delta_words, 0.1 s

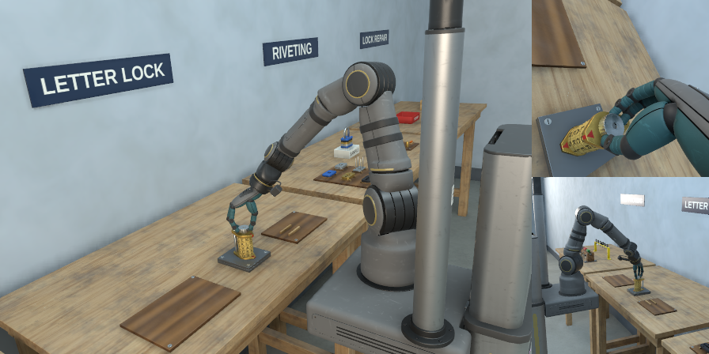R -93 495 1065, 0 100 0, -100 0 5, 22, tips 12 23 104, 21 58 105, 5 56 104. Base. Camera 595, -2 32 95, 100 7 0

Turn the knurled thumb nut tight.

R near 1 cw 20 close 15t503523492i497487496m500489496 B500500500
